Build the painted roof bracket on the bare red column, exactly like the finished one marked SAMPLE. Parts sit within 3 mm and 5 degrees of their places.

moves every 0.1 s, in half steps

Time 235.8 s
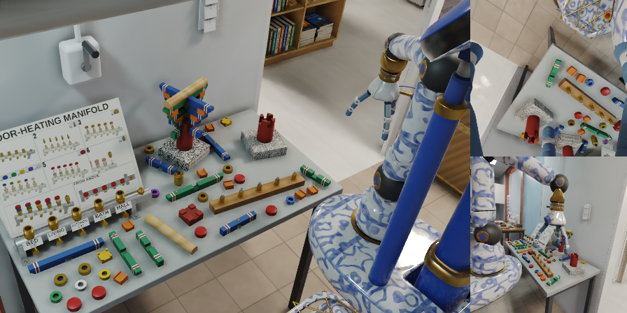C540 R630732584500600500422500437142t500418647i571541647m429541647e629642506

hold
R495496496t500506500i495497500m505497500
R488488488t500512500i490494500m510494500
R476486471500504500500i490494500m510494500
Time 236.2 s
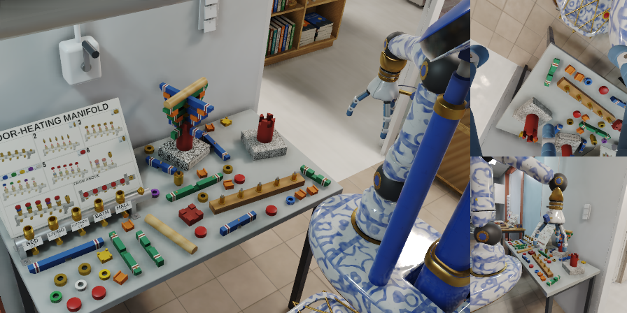C540 R629730582500600500422500438131t500427647i564537647m436537647e629642505

R460490454498512499500t500509499i491495499m509495499
R442500435498522499500t500506500i491495500m509495500
R426508423496532498500t500506500i490495500m510495500
R416514416496542498500t500506500i490494500m510494500
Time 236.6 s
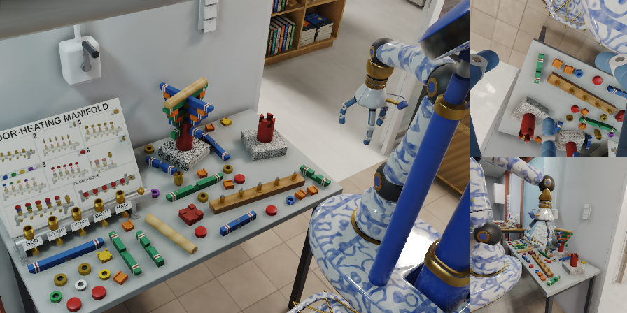C540 R615730568502600499412501453108t500435647i553531647m447531647e630644493

R413520417495548497500t500507500i490494500m510494500
R413524417494552499500t500507500i490494500m510494500
R412526420493556501500t500508500i490494500m510494500e490508471
R408528423493560501500t500508500i490494500m510494500
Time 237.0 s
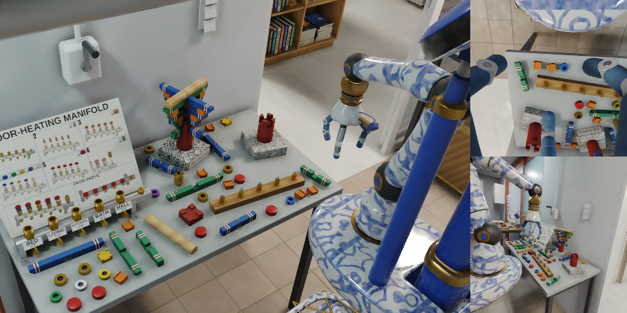C540 R596735551502600496400502490084t500444647i541524647m459524647e629646484

R405530424492564503500t500509500i490494500m510494500
R406532427494568504500t500509500i489494500m511494500
R406532431493570506500t500509500i489494500m511494500
R403534434493570506500t500512500i490494500m510494500e478498509
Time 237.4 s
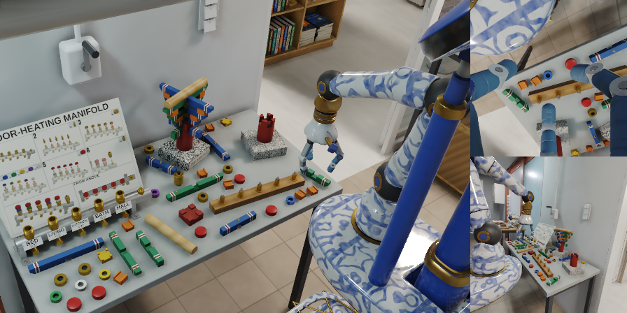C540 R579740538499600493405501533062t500454647i531518647m469518647e626646483

R402534436493570506500t500512500i495497500m505497500e473496514
R403534438494572508500t500512500i496498500m504498500
R403536443494572508500t500506500
R403536447496572509500t500509497i486492494m514492494e465496532
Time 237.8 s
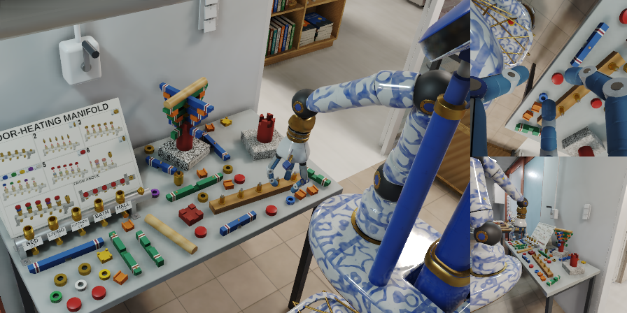C540 R558747525492599492434501575044t500467647i525514647m476514647e620645488

R401536448496572509500t500503500i499500500m501499500e454500518
R399536447498572510500t500505499i495497498m505497498e437516479
R395540450498572510500t500514495i486492493m514492493e424530446
R394544452499572511500t500501500i504502501m496503501e419542437
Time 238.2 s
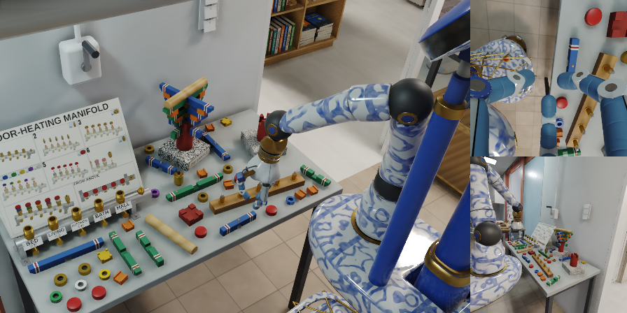C540 R534756513484599498486500599018t500478643i513508642m487507642e606649484

R394546454499570511500t500498502e421556429
R393548456499568511500m488507505e420574418
R392550457500566509500e422590417
R392550462503564508500e424598426
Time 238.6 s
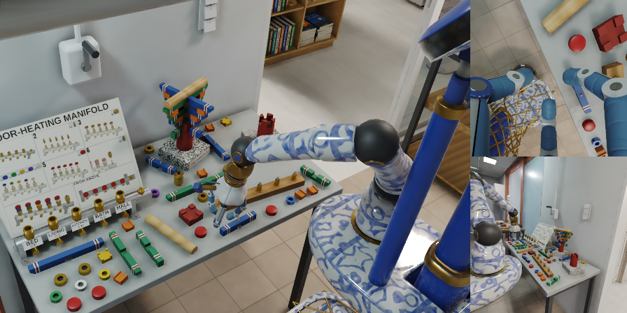C540 R511766504481598508535499594038t500473647i523513646m477514646e589665467

R390552466503560508500e427606439
R391556468503556508500
R392560471501552507500
R399562474501544507500e430602498
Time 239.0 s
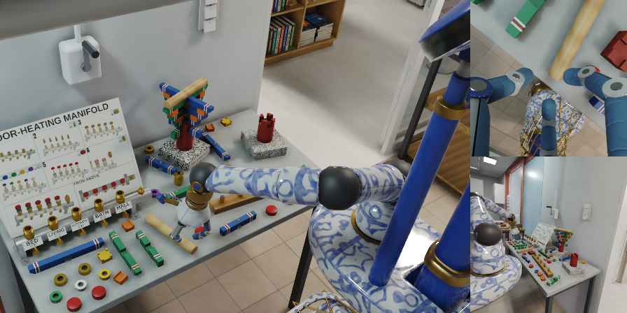C540 R489777498483597518568499573038t500472647i523513646m477514647e573689457

R410566479502538505500e437596512
R432558485502528505500e453576515
R458546491500516504500
R478532494500508504500
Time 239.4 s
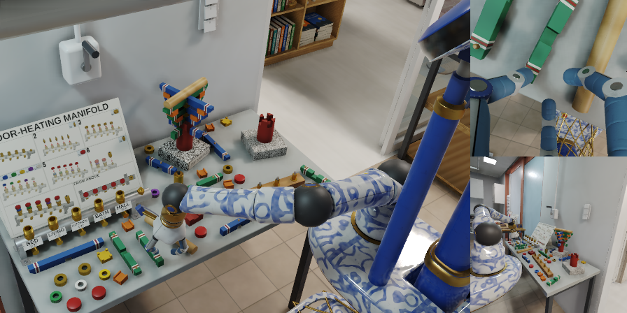C540 R477788495485596522580499560038t500472647i523513646m477514647e562705459

R487524498
R492516498
R497508501499500502500
hold
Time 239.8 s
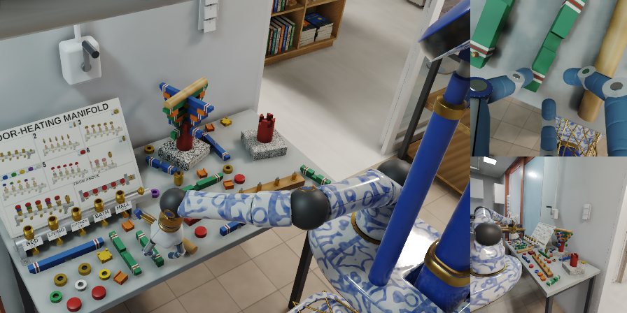C540 R476791495484596522581500559038t500472647i523513646m477514647e561708460

hold
R498502499
R493506497
R487510494500498500500
R488518497
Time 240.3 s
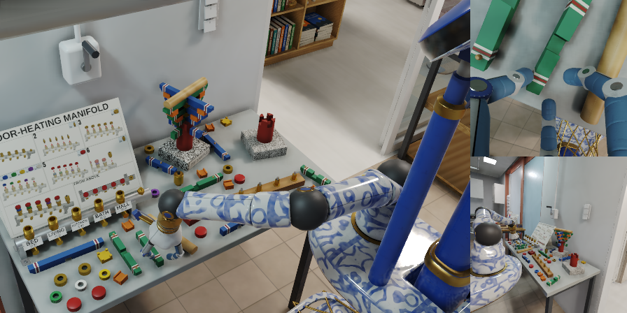C540 R474792494484596522580500560038t500472647i523513646m477514647e560710461

R494526499
R498526499
R498520499
R500512500
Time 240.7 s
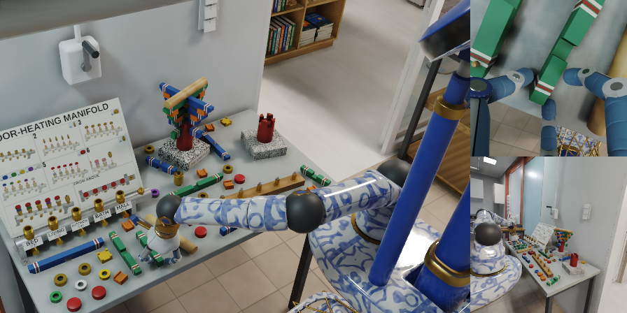C540 R473796494484596522580500560038t500472647i523513646m477514647e559713461

hold
hold
Rt500504500i498499501m502498500
Rt500506500i497498501m504497500
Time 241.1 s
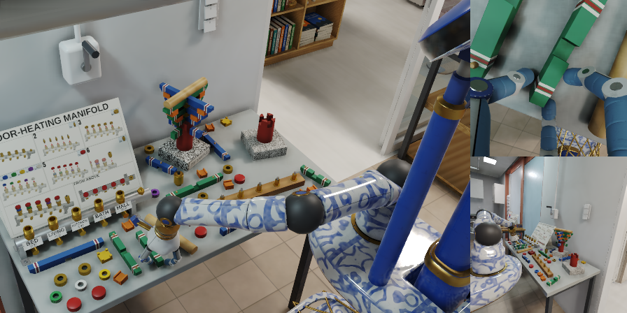C540 R473797494483596522580500560036t500474647i523513647m477513647e559713461

Ri496498500
Rt500506500i495497500m504498500
Rt500506500i495497500m505498500
Rt500503500i495497500m505498500
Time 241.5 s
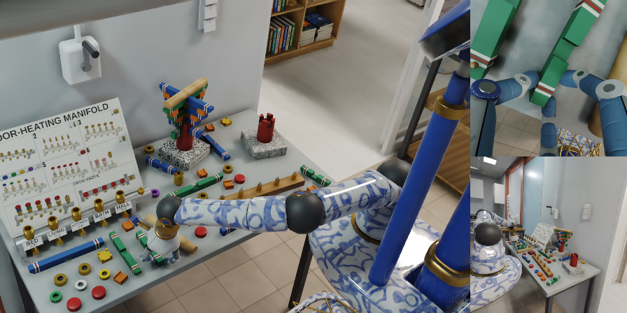C540 R473797494483596522580500560026t500480648i518511647m482511647e559713461

Rt500500499i495496499m500500499
Rt500504499i497498499m502498499
Rt500517492i484489490m516489490
Rt500529484i471482478m530481479
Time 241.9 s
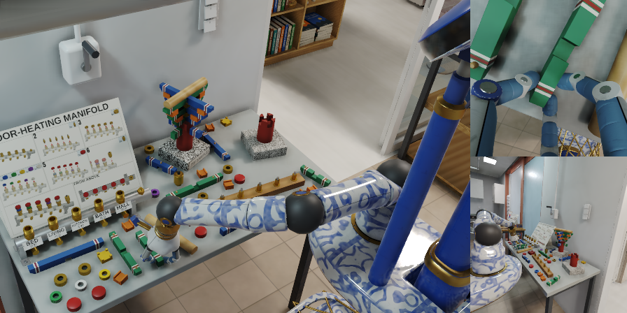C540 R473797494483596522580500560017t500481647i511510645m488510644e559713461

Rt500536476i464477467m536477468
Rt500536475i474477474m525478475
Rt500535477i473478473m526478474
R500496500t500534477
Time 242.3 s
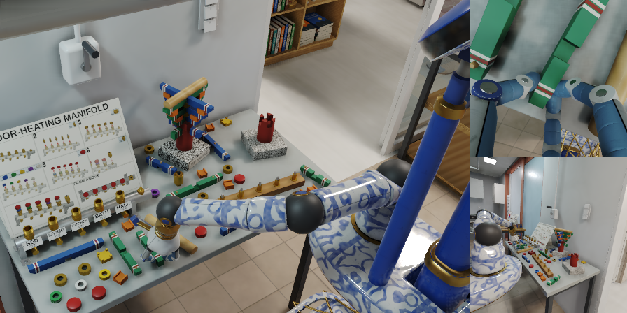C540 R473797494484596522580500560010t500482646i505510642m495510642e559713461

R500490500
R500484500
R500478500
R500472500
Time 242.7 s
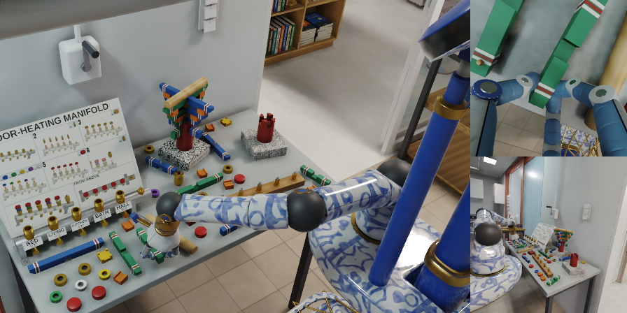C540 R473793494483596522580500560010t500482646i505510642m495510642e559711461

R500470500
R500472500
R500476500
R500486500
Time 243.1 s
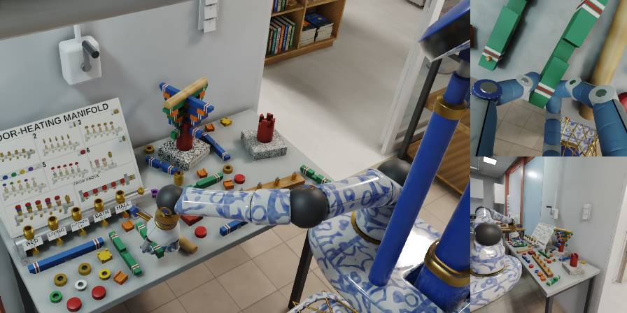C540 R473787494483596522580500560010t500482646i505510642m495510642e560708461

hold
hold
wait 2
R502488501
R504470502
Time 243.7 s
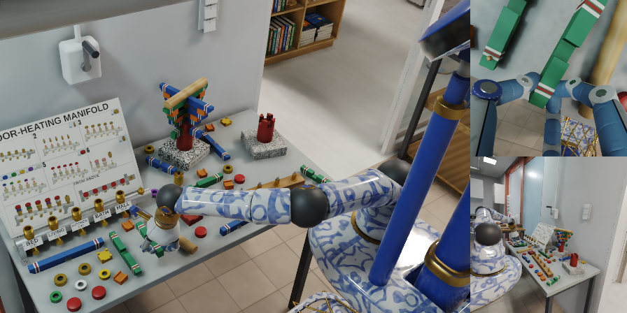C540 R473786494484596522580500560010t500482646i505510642m495510642e560707461

R511450505499498502500
R518436509
R541420517500494500500
R560412527501488498500
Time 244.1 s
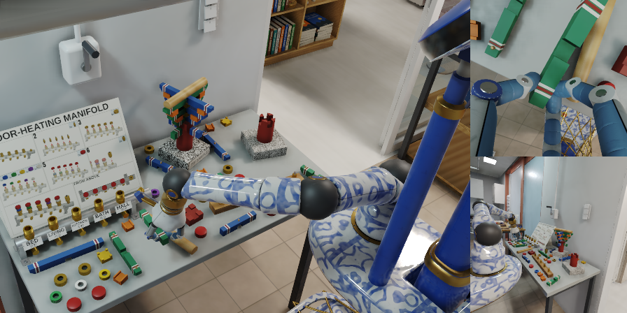C540 R478773496482596521579501562010t500482646i505510642m495510642e565698459

R580416536500484500500e564402495
R589430545500482500500
R597442553501480498500
R600450559501478498500
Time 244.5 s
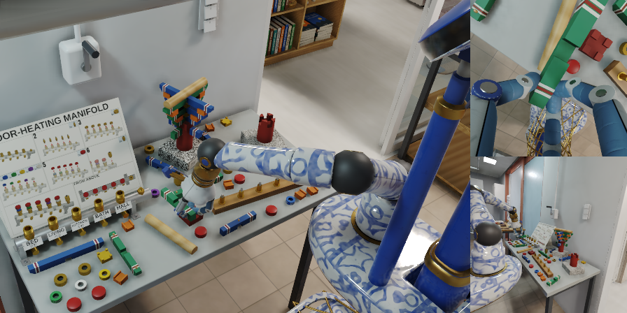C540 R496758505479596518570502571010t500482646i505510642m495510642e580677459

R601458563501476498500
R600466570501474498500
R597474575501472498500
R596478581501472498500e565426577
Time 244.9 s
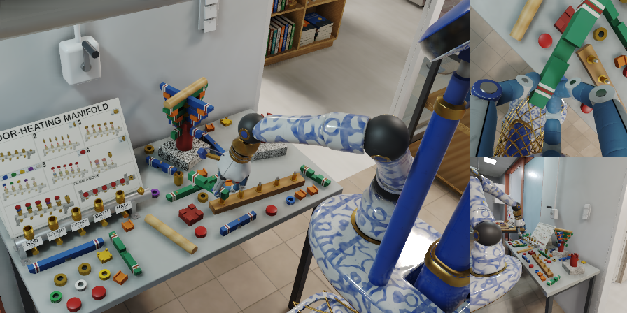C540 R517750519475596514555502583010t500482646i505510642m495510642e595660469

R592482586501472498500e558438578
R586486590500472500500e553450580
R582492594500470500500
R576494600500470500500
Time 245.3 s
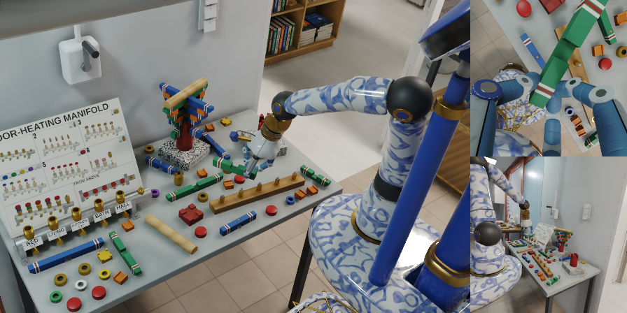C540 R536748537473596508537503593010t500482646i505510642m495510642e608647488

R572496605501470498500
R565500606501470498500e547480620
R555500599501474498500e581490656
R542500593502478501500e588504650
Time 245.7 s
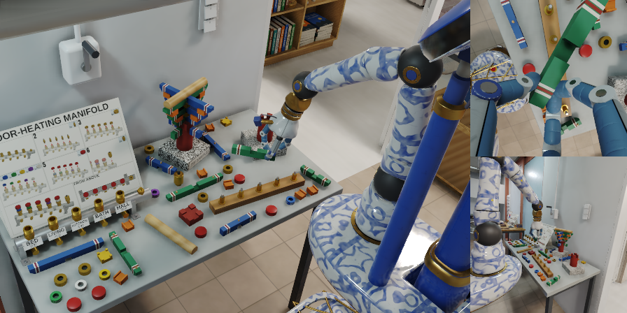C540 R550748558472596501516504599010t500482646i505510642m495510642e620643515

R536502592502478501500m526478474e568518623
R533506602502476501500
R535510616502474501500
R534512625502474501500
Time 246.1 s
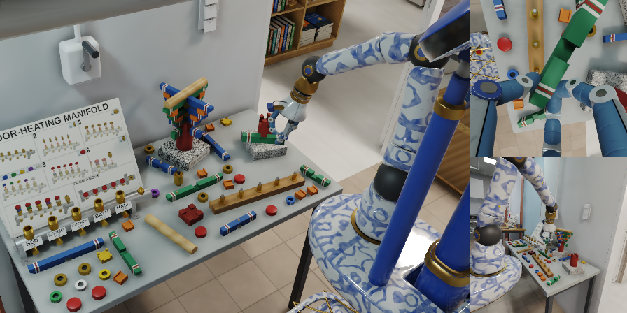C540 R558749579471596495498504600010t500482646i505510642m495510642e633649541

R529514625503474499500
R522516626503476499500
R517520628500478500500e513572599
R512522628502478501500e504580595
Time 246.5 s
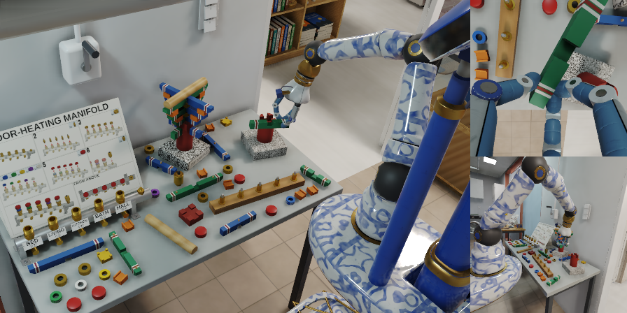C540 R563753605473596489480505598010t500482646i505510642m495510642e637662562

R509526626502480501500
R502528616502484501500
R500528602503488499500
R501526573
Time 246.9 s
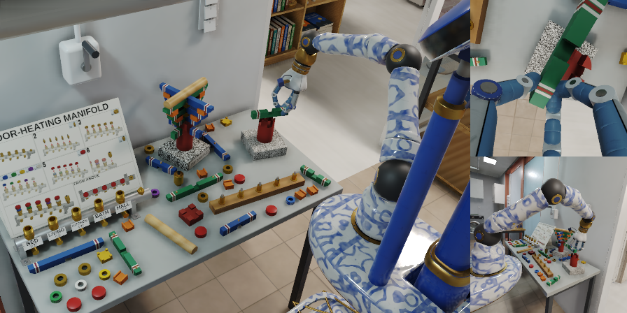C540 R565760628475596485467506594010t500482646i505510642m495510642e633679579

R498522546504498502500
R497516530504498502500
R499514520
hold
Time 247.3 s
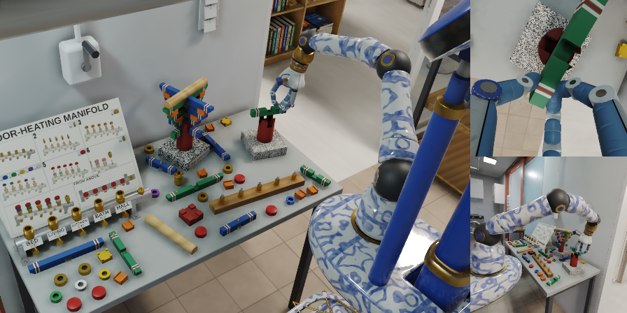C540 R564763635475596486465505594010t500482646i505510642m495510642e630685583

R501502503
hold
hold
hold
R498500499e484486492
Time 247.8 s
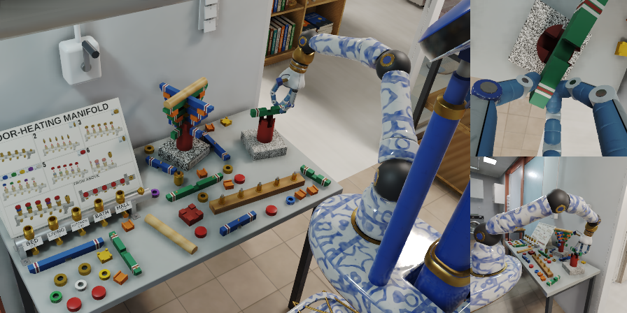C540 R565764636475596486466504594010t500482646i505510642m495510642e630685583

R498502499e467474485
Re460470481
Re458472480
R500500500e458476482
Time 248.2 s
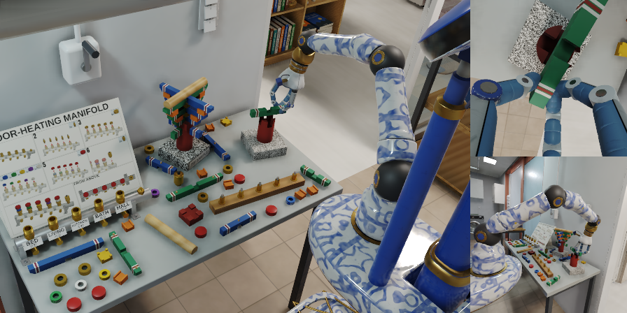C540 R564764636475596487466504594010t500482646i505510642m495510642e623680579

Re458480482
R500502500e455484483
Re462488486
hold
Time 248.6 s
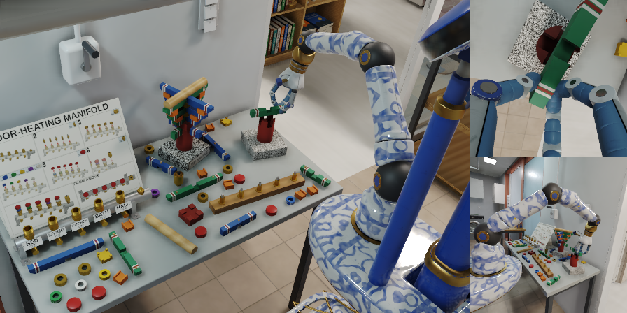C540 R564764636475596487466504594010t500482646i505510642m495510642e614676575

hold
hold
hold
hold
R501506498501500498500
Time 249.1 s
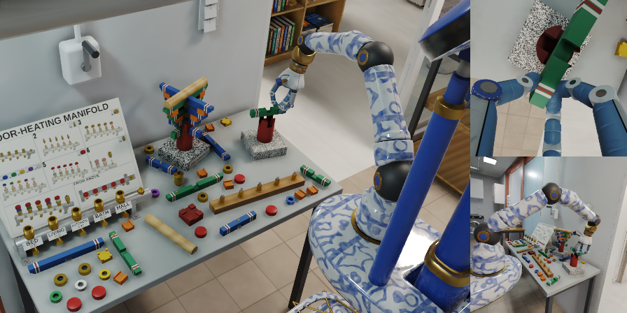C540 R565764636475596487466504594010t500482646i505510642m495510642e614676575

R500510496504500497500
R500512496
R501512498
R500512500
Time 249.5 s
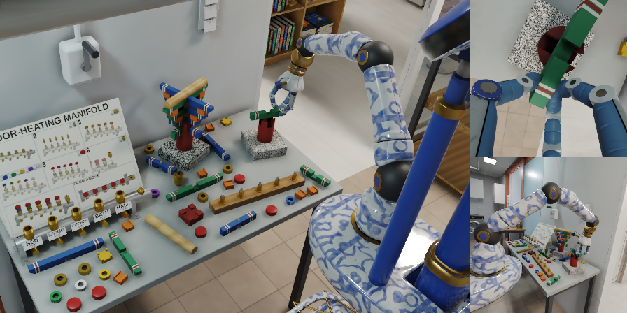C540 R565766635477597488466503594010t500482646i505510642m495510642e613676575

R500512500
R500512500
R500512500
R500512500
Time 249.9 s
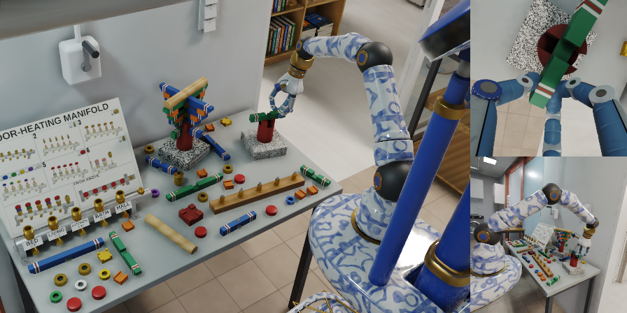C540 R565768636477597488466503594010t500482646i505510642m495510642e613676575

R500514500
R500514500
R500512500
R500512500
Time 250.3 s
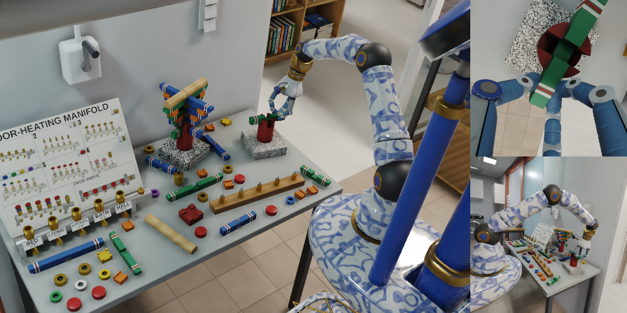C540 R564771636477597488466503594010t500482646i505510642m495510642e613678576

R502512501499500502500
R502510501
R501506498499500502500
hold
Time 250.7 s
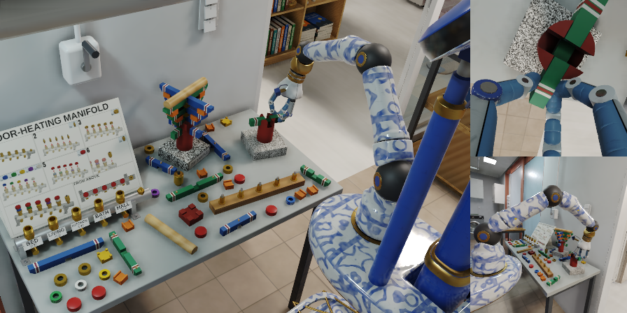C540 R565773636476596488465503594010t500482646i505510642m495510642e613678577

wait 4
R500502500
hold
hold
Rt500522488i482486485m517486486
Rt500504498i497497498m503497498
Rt500499500i501500500m499500500
